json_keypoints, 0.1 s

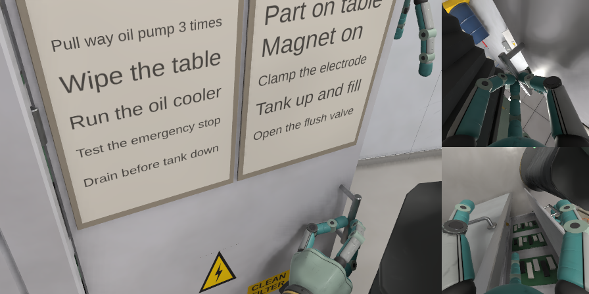R 332 -190 1207, 0 0 -100, 0 100 0, 142, tips 0 -82 147, 71 41 147, -71 41 147. L 278 2 976, -10 -99 14, 99 -10 0, 5, tips 0 15 145, 7 -5 144, -7 -5 144. Camera 225 509 1484, 41 -68 -60, -85 -53 3
{"right": {"points": [331.8, -190.0, 1326.7, 331.5, -271.3, 1206.9, 331.6, -109.2, 1206.5], "thumb": [0.0, -81.8, 146.7], "index": [70.7, 40.8, 146.7], "middle": [-70.7, 40.8, 146.8]}, "left": {"points": [290.2, 119.9, 959.5, 290.6, 0.5, 976.3, 266.0, 3.0, 976.3], "thumb": [0.0, 14.6, 145.3], "index": [6.8, -4.7, 144.4], "middle": [-6.8, -4.7, 144.5]}}

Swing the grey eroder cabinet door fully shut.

{"right": {"points": [331.3, -191.1, 1326.6, 331.2, -272.2, 1206.7, 331.2, -110.1, 1206.6]}, "left": {"points": [303.9, 94.5, 960.3, 315.5, -24.1, 977.2, 295.5, -24.4, 977.2], "thumb": [0.0, 11.3, 144.1], "index": [5.3, -2.9, 143.4], "middle": [-4.8, -3.1, 143.3]}}
